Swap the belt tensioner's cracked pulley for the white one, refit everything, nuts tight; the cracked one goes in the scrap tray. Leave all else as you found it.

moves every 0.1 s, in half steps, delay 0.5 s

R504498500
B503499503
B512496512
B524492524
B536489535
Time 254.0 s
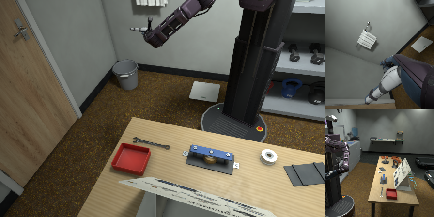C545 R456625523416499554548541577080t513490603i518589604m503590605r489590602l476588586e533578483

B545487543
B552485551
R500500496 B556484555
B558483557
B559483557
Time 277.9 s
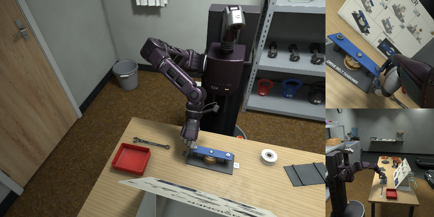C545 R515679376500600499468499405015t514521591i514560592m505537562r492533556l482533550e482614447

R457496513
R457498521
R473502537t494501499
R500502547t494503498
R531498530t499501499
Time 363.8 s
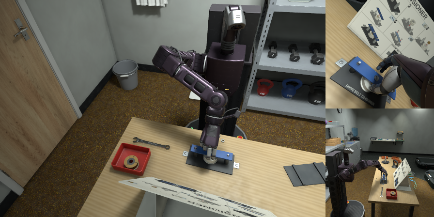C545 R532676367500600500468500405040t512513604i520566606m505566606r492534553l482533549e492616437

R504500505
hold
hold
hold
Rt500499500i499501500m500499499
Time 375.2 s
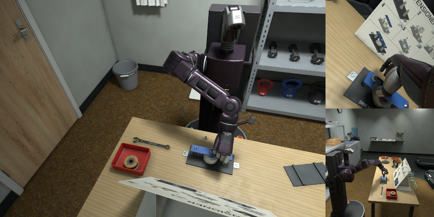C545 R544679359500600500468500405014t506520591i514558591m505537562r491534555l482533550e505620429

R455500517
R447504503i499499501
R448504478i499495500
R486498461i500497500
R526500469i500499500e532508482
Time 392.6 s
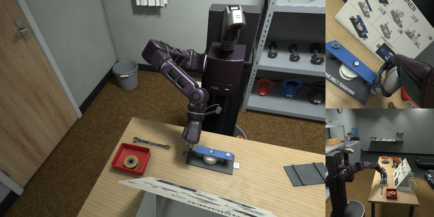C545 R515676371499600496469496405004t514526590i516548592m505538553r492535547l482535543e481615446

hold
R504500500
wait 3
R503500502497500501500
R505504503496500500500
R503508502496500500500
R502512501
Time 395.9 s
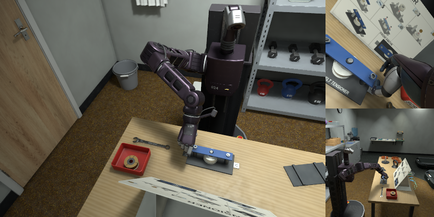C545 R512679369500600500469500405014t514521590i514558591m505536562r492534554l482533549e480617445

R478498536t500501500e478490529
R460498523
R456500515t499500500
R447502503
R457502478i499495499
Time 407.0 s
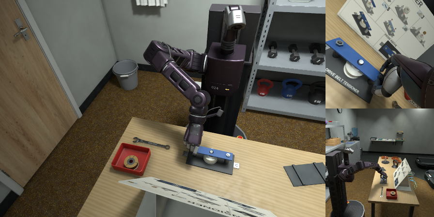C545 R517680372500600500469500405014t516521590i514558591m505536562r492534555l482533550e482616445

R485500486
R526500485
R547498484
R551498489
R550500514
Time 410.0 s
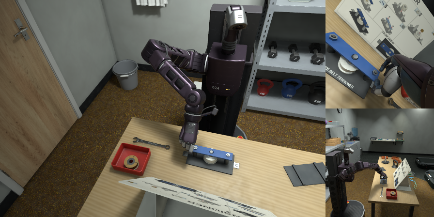C545 R510680371500600500469500405013t515521590i515558591m505536562r492534555l482533550e480617446

R509500538t511500500
R469498528t502500500
R451500519
R452500510t498500500
R445500490
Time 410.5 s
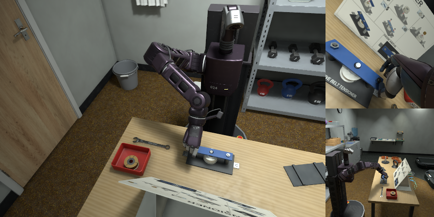C545 R520680371500600500469500405014t510521591i514558591m505536562r492534555l482533550e486614443

R447502468
R488500467
R537500474
R553498483
R552498492e534492479
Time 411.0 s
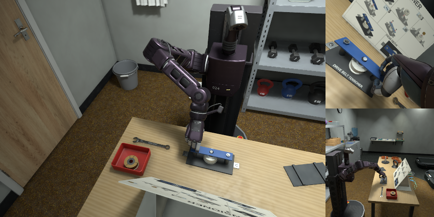C545 R518679374500600500471500404014t515521591i517559592m505536562r492534555l482533550e480616448

R547500515t508500500e524484496
R543500538t514500500e509480512
R506500536t510500499
R467498527t502500500
R454500518t499500500
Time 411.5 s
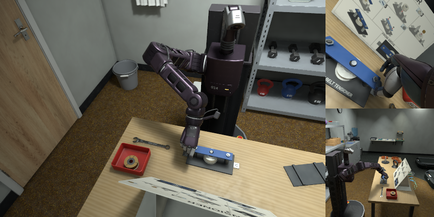C545 R515679369499600500468500405013t504521590i514558592m505536562r492534555l482533550e484616443

R455500512
R469500497
R484502481
R497502482
hold
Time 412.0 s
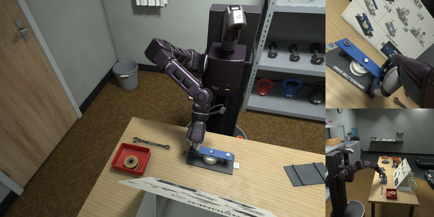C545 R519679375500600499470500405014t516521590i516558592m505536562r492534555l482533550e482614447

hold
hold
hold
hold
hold
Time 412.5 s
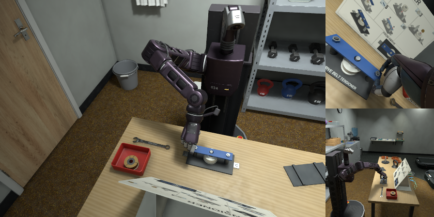C545 R515680372500600500468500405013t514521590i514558592m505536562r492534555l482533550e482616445

R504492500t500501500i500498500
R498486503t500504499i501496499m500500498r500500499l500500499
R471492513t500501500i500499500m500501500r499500500l501500500
R440504525t500504499i500497499m500500499r500500499l500500499
R415514532t500499500i500499500m500500501r500500501l500500501e429534548
R400522537t500502499i501496499m500500499r500500499l500500499e414554556
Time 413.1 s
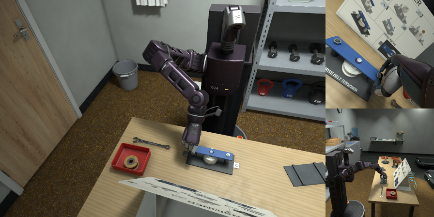C545 R516679372500600500468500405013t514521590i514558592m505536562r492534555l482533550e482615445

R394528539t500499501i500501501m500500501r500500501l500500501e417560562
R399530539e432556566
R399530539e439562568
R403526537e450558566
R418522530
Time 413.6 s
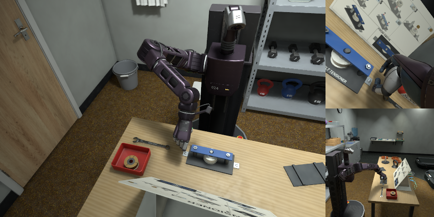C545 R502680377500600500469500405009t515524590i515554591m505536562r492534555l482533550e468622455

R441514523
R471508513
R492502505
hold
hold
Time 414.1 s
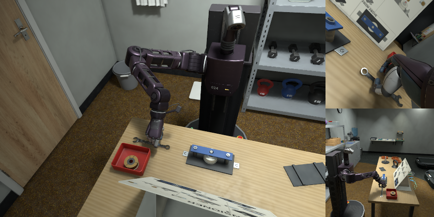C545 R475688387500600500469500405010t515524590i515555592m505536562r492534555l482533550e454636472

hold
hold
hold
R503510499
R504520498
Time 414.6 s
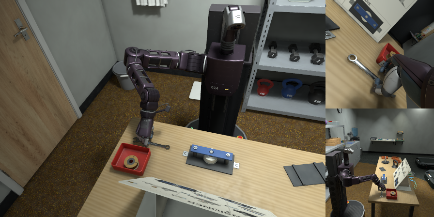C545 R469689390500600500469500405010t515524590i515555592m505536562r492534555l482533550e453638475

R504522498
R503518499
hold
R502502501
hold
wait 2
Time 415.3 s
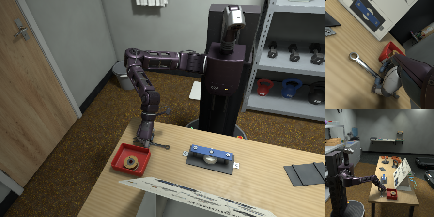C545 R469693389500600500469500405010t515524590i515555592m505536562r492534555l482533550e453639474

Rt500505500i500495500
hold
Ri501495500
Ri501495500
R502500501t500497500i500499500
R502502501t500500499i500497498m500500499r500500499l500500499
R502504501t501503498i501496497m500500497r500500497l501500498
R502504501
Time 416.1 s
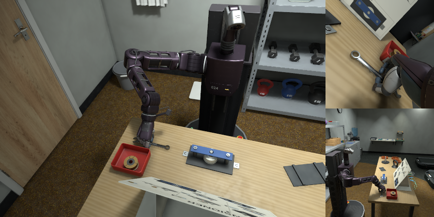C545 R469694389500600500468500405003t515528591i515551592m505536562r492534555l482533550e452639474

R502504501t501504498i501495498m500500497l501500498
R503504499t500504499m500500497r500500498l501500498
Rr500500498
Rm500500497r500500498l500500498
hold
Rm500500497r500500498l500500498
hold
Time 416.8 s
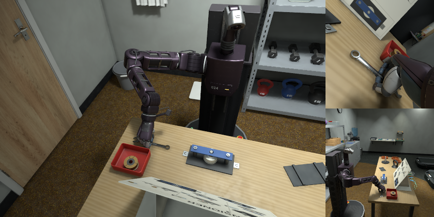C545 R469694389500600500468500405003t515527590i516548591m506537558r492534552l483533547e452640474

hold
R502488501m500501499r500501498l500501499
R502476501
R503468499
R503466499
R502464501i500497499r499501500l500501500
R506464501500502500500
R531466507501512498500
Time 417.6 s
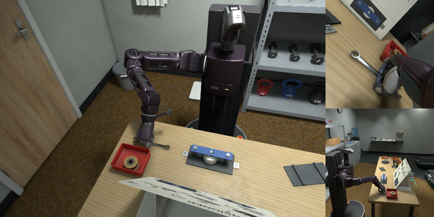C545 R469693389500600500468500405003t515527590i516548591m506537554r492534549l482533544e453639474

R557468514499522497500t501505498i501496499m500500501
R585472519498526499500e524458477
R604478521498528499500
R612486517498528499500e550438449
R615488512499528497500e573418442
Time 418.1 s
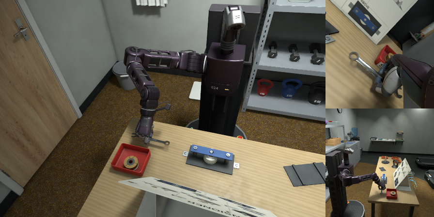C545 R470684389500600500467500406003t514527591i515548591m506538553r491535548l482534544e454635474

R615490504499528497500e594412438
R616492498499530497500e616412437
R612496489499530497500e633422440
R606496483499530497500e628446444
R590500483499530497500e611470453
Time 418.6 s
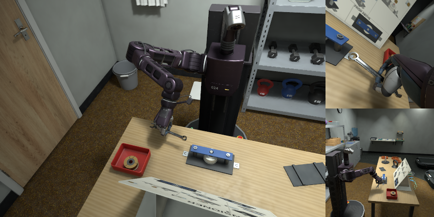C545 R494679393501600498445499416003t515527591i516548592m506538554r491535548l482535544e465620463

R568506485499528497500e584488462
R538518491499518497500
R514530497
R502536501
R501536503
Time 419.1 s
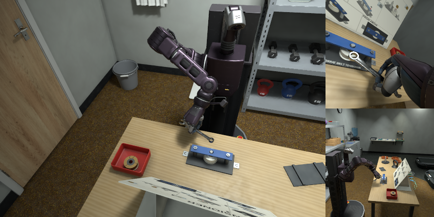C545 R523678391503600497425500434003t515527591i516548592m506538554r491535548l482535544e497603448

R502534501
R502534501
R502534501
R502530501
R500518500
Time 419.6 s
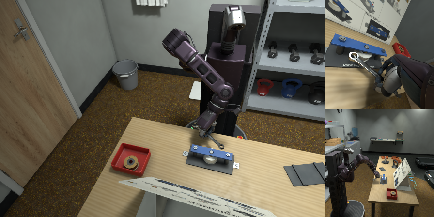C545 R530684389504600496418501443003t515527591i516548592m506538554r491535548l482535544e503606442

hold
hold
hold
hold
R502500501
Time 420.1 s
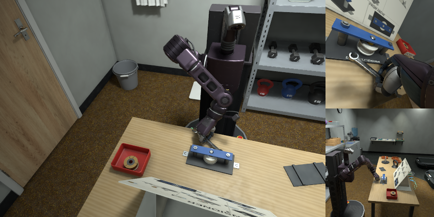C545 R530693389504600496418501443003t515527591i516548592m506538554r491535548l482535544e504609438

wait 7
Rt500504499i500497499m500500501r500500501
Rt500501500i500499500m500500501r500500501
Rt500499500i500501500m500500499r500500499
Rt500496500i500504500m500500499r500500499
Rt500494500i500507499m500500499
Rt499492501i499509499m500499504r500498502l500500502
Rt500497500i499506500m500500505r500499505l500500503
Rt499500500i499502500m500500505
R502496501m500500505r500500504l501498503
R502482501l501498503
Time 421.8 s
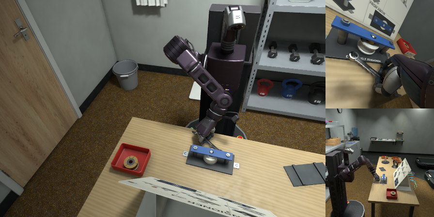C545 R530693389504600496418501443008t515524590i516552592m506538554r491535548l482535544e504609438

R503472499t500501500r500500502
R503480499r500500502
Rl500500501
hold
hold
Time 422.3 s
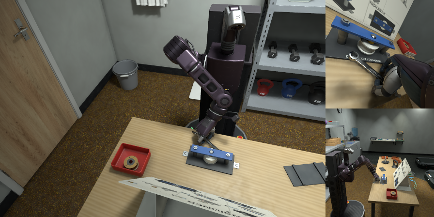C545 R530692389504600496418501443013t514521591i514557591m506537561r491534554l482533548e503609438

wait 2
Rt500497504i499504506m499500505
Rt500488511i500515512m499505521
Rt501476514i502525513m499525538
Rt500473509i504524507m501545537
Rt498479501m502544523
Rt498489498i502506499m500530506
Ri503504499m500516500
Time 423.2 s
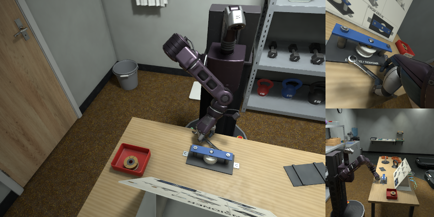C545 R530689389504600496418501443015t514521593i514559595m505536565r492534556l482533550e503608439

Ri502502499
hold
hold
R503494495t500516501i500490500m500489499
R507490493i500490500
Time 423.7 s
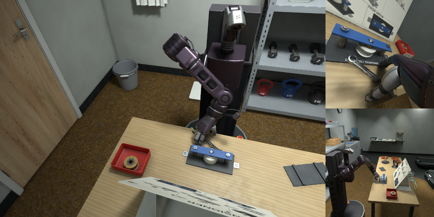C545 R530689389504600496418501443080t513490603i518588605m506583606r492534556l482533550e503608439

R510488492t500514501m500489500
R510488492501500498500t500511500i501491499m500488500
R507492493t500513500i501489500m500488500
R504496498t500512500i500488500m500488500
Rt500511500i500488500m500488500
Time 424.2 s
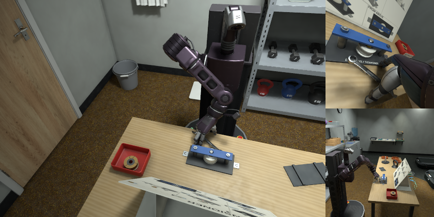C545 R530688388504600496418501443072t513497605i519581606m505583605r492534556l482533550e504608439

Rt500500499i500496500m500497500
Rt500505499i500497500m500497500r500500499l500500499
Rt500503500i500495500m500495500r500501500l501500500
Rt500503500m500495500r500501500l501500500
Rt500503500m500496500r500500501
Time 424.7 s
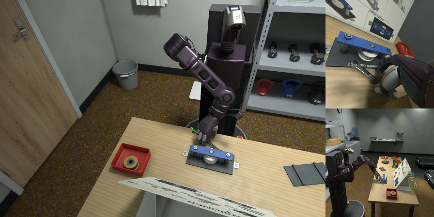C545 R532687387504600497418502443036t513516605i520565605m505565605r492534556l482533550e504608439

R502502501t500504499i500498499m500498499r500500499
R502506501499496502500t500501500i500499500m500499500r500499500
R502512501499494502500t500505499i499497499m500497499r500500499l500500499
R502518501t500500501i499500500m500499500r500500501l499500500
R502518501t500505499i500498499m500497499r500500499l500500499
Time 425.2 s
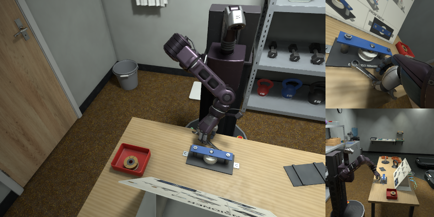C545 R532687387504600497418502443023t513521604i520556605m505557605r492534555l483533550e504608439

R502512501t500498501i501502501m500502501r500500501l500500501
Rm500502501
hold
hold
Rt500499500
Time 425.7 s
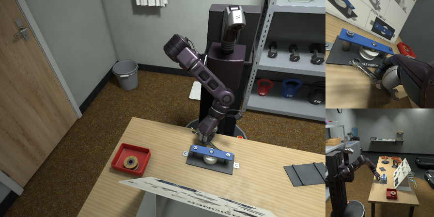C545 R532690387504600497420501441016t513525604i519554605m505554605r492534555l482533550e504609438

Rm500502501
hold
Rm501503501
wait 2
Rt500506500i500494500m500496501
Rm500496500
Ri500494500m500495500
Rt500506500i499493500m500494500
Rt500500499i499499499
Rt500506498i499496498m499498499r500500499l500500499
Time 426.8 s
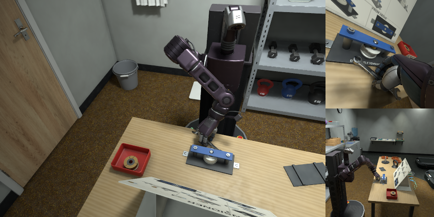C545 R532690387504600496420501441019t513523605i520556606m506555605r492534556l482533550e504609438

Rt501514495i499493497m499496497r500500498l500500498
Rt502522492i498491497m499493496r500500497l501500498
R502498501i498490497l501500498
Ri498490496r500500498l501501498
Rm500492496r500500498l501500498
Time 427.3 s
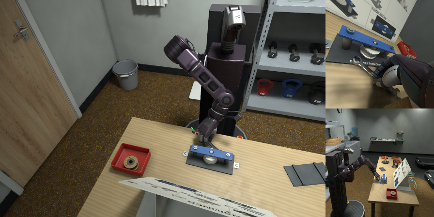C545 R531690387504600496420501441011t512526605i520550606m506550606r492534556l482533550e504609438

Ri498489496r500500498l500500498
Rr500500498l500500498
R502490501
R502472501r500500498l500500498
R502458501
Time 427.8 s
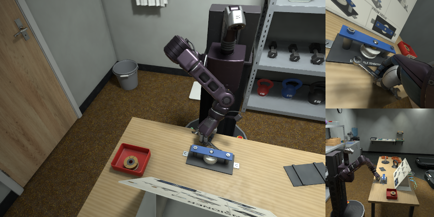C545 R532690387504600497420501441008t512529604i520549606m505550605r492534553l483533547e504609438

R502452501
R502452501i499490496r500501498l500501499
R502450501
R503456499500486500500
R504464500498462499500
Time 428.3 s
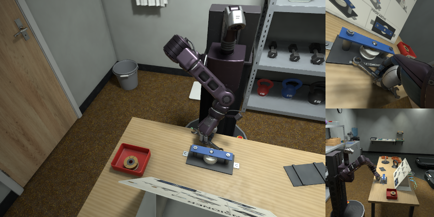C545 R532687387504600496420501441008t512529604i520549606m506550605r492534550l482533545e503607440

R503474502499444497500e448500531
R505482503499436497500t504520493m499491496r499501499l500501499e442508530
R508484502499434497500e438516525
R511486502498434496500e435524521
R510488504498434496500e439530519
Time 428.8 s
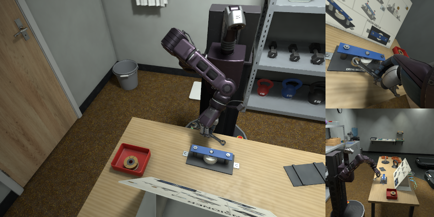C545 R532675387504600497424501435008t512529604i521549605m506550605r492534548l482534543e499604446

R508490502499434497500e442536514
R508490502500434496500e448540508
R509492501500436496500
R509492501499436497500
R509494501499434497500
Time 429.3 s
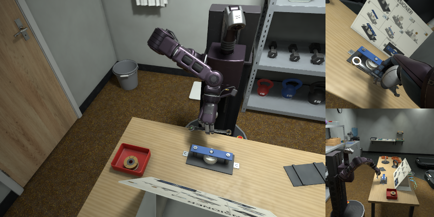C545 R533670388508600499473501404008t512529605i521549605m506550605r491535547l482535542e483608452

R508496502499440497500
R506500501498450496500t505520492r500501500
R503512502498464499500
R502534501
R503538502500496500500e496514495
